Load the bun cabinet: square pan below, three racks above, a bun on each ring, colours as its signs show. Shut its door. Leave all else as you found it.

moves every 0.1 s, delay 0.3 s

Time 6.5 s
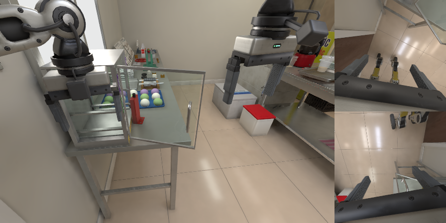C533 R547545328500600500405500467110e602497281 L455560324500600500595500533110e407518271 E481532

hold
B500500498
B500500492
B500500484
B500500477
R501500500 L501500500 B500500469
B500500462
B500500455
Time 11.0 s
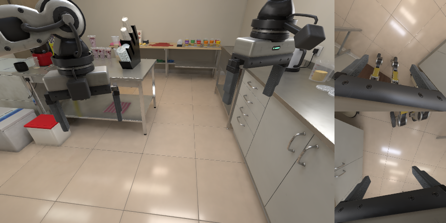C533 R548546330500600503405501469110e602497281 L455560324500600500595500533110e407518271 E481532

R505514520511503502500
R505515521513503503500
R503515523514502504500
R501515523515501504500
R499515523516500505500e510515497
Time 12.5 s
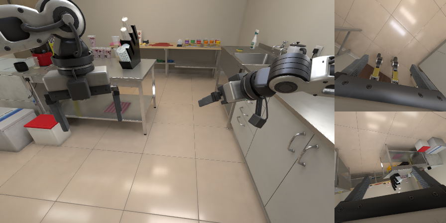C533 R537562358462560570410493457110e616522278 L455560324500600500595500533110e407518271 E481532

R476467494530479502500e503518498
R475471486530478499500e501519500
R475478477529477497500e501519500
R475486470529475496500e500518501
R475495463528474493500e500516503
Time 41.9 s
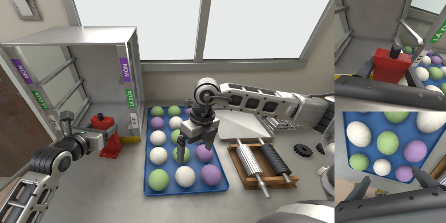C538 R522608324495599484584513552110e593557311 L444598350518534592598500480072e422600231 E470538

L500486498
L500483497
L500485497
L500490498
L500495499
hold
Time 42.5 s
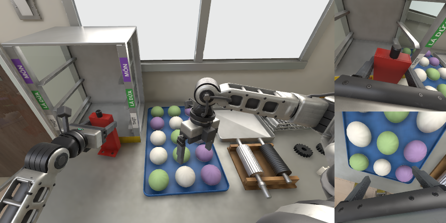C538 R522608324495599484584513552110e594557311 L444594349518534592598500480072e422600232 E470538

hold
hold
L499493498
L499484495e501500502
L498473492500499500500e500498504
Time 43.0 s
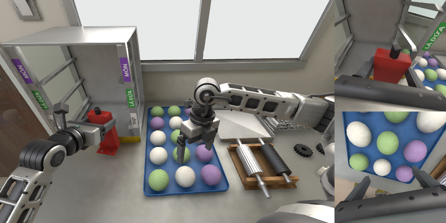C538 R522608324495599484584513552110e594557311 L444591349518534592598500480072e421599232 E470538

L498464490500498499500
L496456489
L497453489500498500500
L497450492
L498447496501499500500
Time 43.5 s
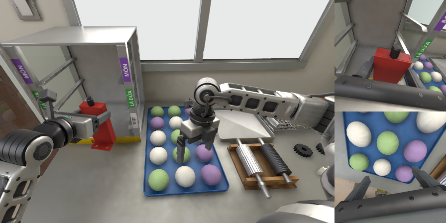C538 R522608324495599484584513552110e594557311 L443578345517534592598499482072e421598234 E470538

L498445499
L498444500500499500500
L498443500
L498443500
L498443500
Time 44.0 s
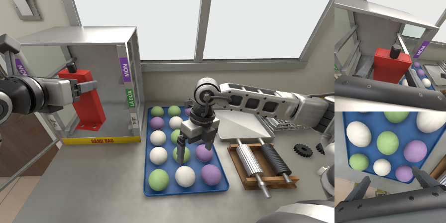C538 R522608324495599484584513552110e594557311 L441549342515534593599499484072e416588246 E470538

L498444500
L498444500501499500500
L498444501
L497447505500499500500
L495452511500498500500
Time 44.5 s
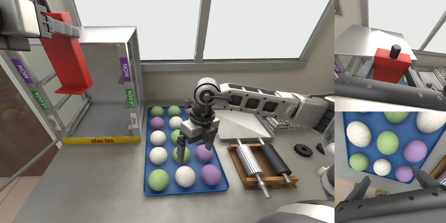C538 R522608324495599484584513552110e594557311 L440518342514534593599499485072e414565261 E470538

L495461520501498500500
L494471528501498500500
L495484537501498500500
L495494542
L496502544
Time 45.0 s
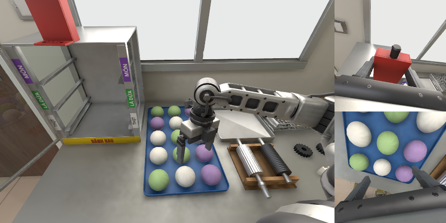C538 R522608324495599484584513552110e594557311 L438493349512534593599499488072e416540269 E470538

L496506541
L497511532
L498514522
L498514512
L499513505
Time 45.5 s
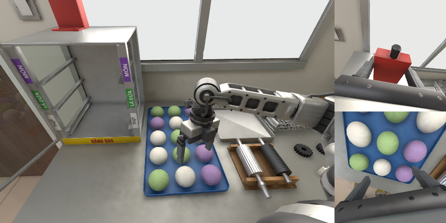C538 R522608324495599484584513552110e593557311 L436492371511534593599499489072e424528271 E470538

L499510502
L499506501
hold
L499504501
hold
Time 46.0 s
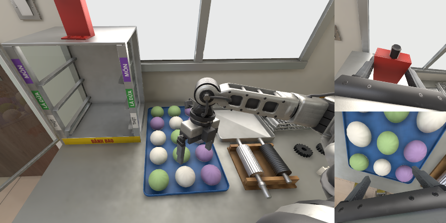C538 R522608324495599484584513552110e593558311 L436497376510533594599500489072e426529272 E470538

hold
L499504501499500500528
hold
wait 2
L500499495
L498497488
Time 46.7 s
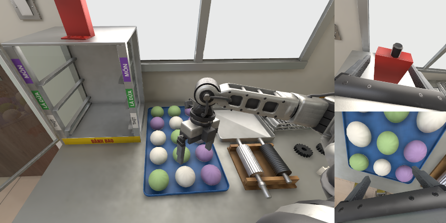C538 R522608324495599484584513552110e594557311 L436498376510534593599500489100e426530272 E470538

L497493478
L497489468499500500500
L497490467
L498492474
L498495484
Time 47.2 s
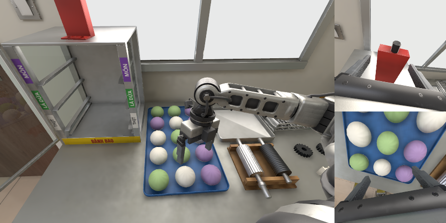C538 R522608324495599484584513552110e594557311 L435496368510534594599500489100e424532272 E470538

hold
L500499499
hold
hold
hold
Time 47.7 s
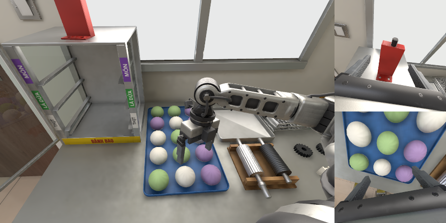C538 R522608324495599484584513552110e594557311 L434493359510535593599500489100e419535270 E470538

R508501504501496501492 L500502494500500498497
R518502510502492502472 L499505487500500495491
R531503516504486503500 L497509476499499492500
R542504522505480504478 L496513467499499489491
R549504525506477505500 L495518458500499486500
R551503527507476506480 L493523454500498483491
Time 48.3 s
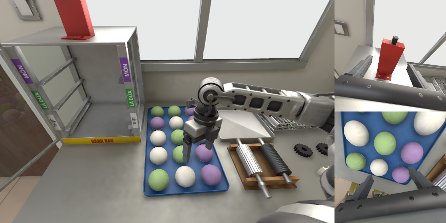C538 R526608326494599485581513557081e597555309 L434494356511534593599496489091e418537269 E470538

R552501527507476506500 L491528455500498482500
R552501527507475506490 L490532457499498481490
R552501527507475505500 L488536460499498481500
R551502527507475505500 L488539462499498481491
R549505525506476505500 L487540463499499480500e513549476
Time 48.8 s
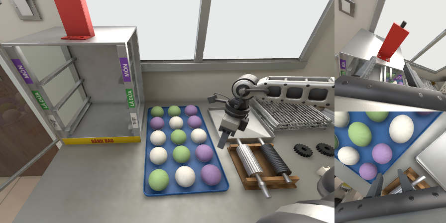C538 R552610339489599493550512586039e609536296 L430505334517530594595469492073e413557264 E470538

R545509523506478505500 L487540464500499480492
R533509517505484503500 L487541465500498480500e513546463
R521508510503489502500 L486541465499498480493e510544455
R509504505 L486542465499498479500
R503502502 L486543467500498478497
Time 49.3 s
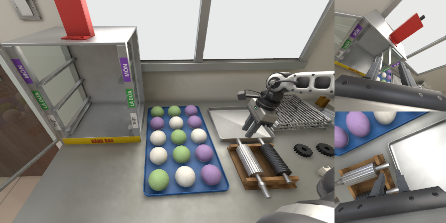C538 R579612353481598498507503600029e611529292 L423525313524523594578437495046e417584251 E470538

L486544469500498478500
L485544471500498477497e543525465
L485545472499498476500e543519466
L485545474499498476500e534514456
L486541476500498478500e523510450
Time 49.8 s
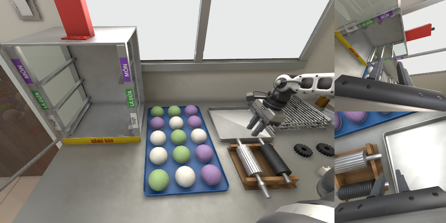C538 R585614356479598499497500600029e611531292 L416548294528513595547412498036e431605227 E470538

L488534480500498482497e518506460
L492524486500498487500
L495515491500499492500
L497508496
L499502499499500499500
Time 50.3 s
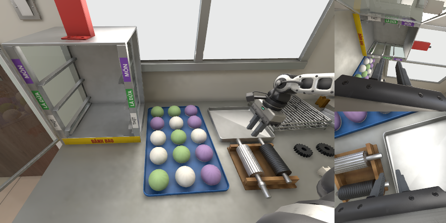C538 R585614356479598499497500600029e611531293 L408570280527502596508400500030e447612205 E470538

hold
hold
R500504500
R500508500
R500515500
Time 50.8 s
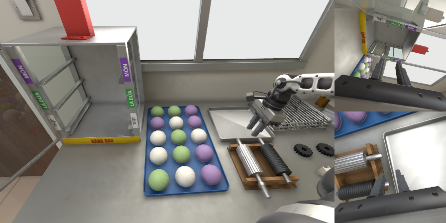C538 R585614356479598499497500600029e611530292 L407574278526501596500400501030e450612202 E470538

R500520500
R499523499
R500522500
R500516500
R500510500
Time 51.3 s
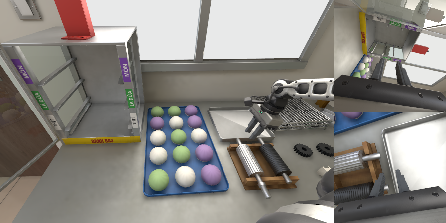C538 R585620356479598499497500600029e610533294 L407574278526501596500400501030e450612203 E470538

R500505500
hold
hold
R500500500501500500471
hold
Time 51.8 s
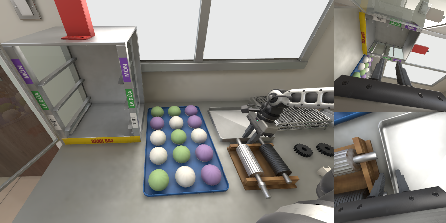C538 R585628356479598499497500600029e609537296 L407574278526501596500400501030e450612203 E470538

hold
hold
R501497500
R500492500
R500483500
R500473501
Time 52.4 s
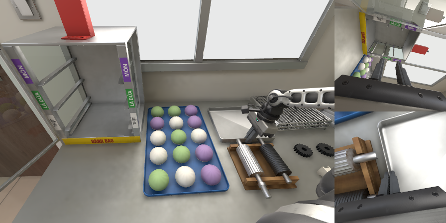C538 R585628356479598500497500600002e610537296 L407574278526501596500400501030e450612202 E470538

R498466500
R495465498501499500500
R487471492501496500500
R477480484501492500500e504487489
R468487477502489500500e503490491
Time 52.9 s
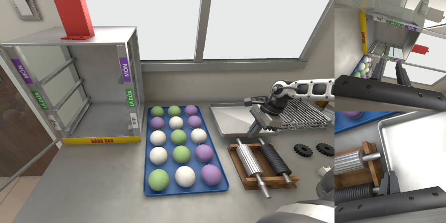C538 R584618355479598498497501600003e611532293 L407574278526501596500400501030e449612202 E470538

R463492474501487501500e502494494
R460496472501487501500
R459498471501487501500
R459498471501488500500
R459499471500488500500
